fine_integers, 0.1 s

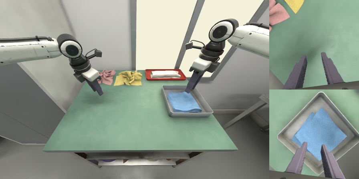R 503 -293 138, 0 0 -100, 61 -80 0, 37. L 519 208 103, 19 -3 -98, -58 -81 -9, 39. Base. Head 0 43. Camera 153 0 455, 73 0 -68, 0 -100 0
50336,-29258,13760,29729,10032,27,3687,51916,20808,10346,-29478,9563,-2937,3873,0,0,0,-1,7488

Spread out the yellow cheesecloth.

49847,-28758,13760,29239,11457,-100,3687,53791,20007,10241,-30084,7589,-3290,3874,2,2,3,-3,7488
